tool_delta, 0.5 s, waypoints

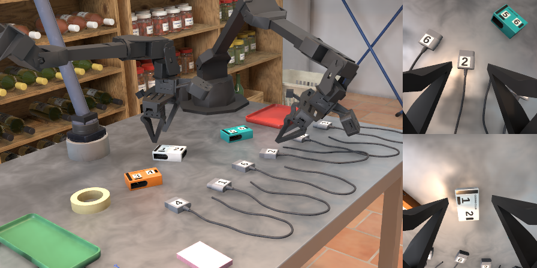R -114 408 1114, -9 99 6, 27 -3 96, 66. L 165 416 1085, -59 78 21, 32 -2 95, 54. Camera 1268, -2 35 94, 100 5 0

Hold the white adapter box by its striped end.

R500499533500500500500 L500500500500500500500
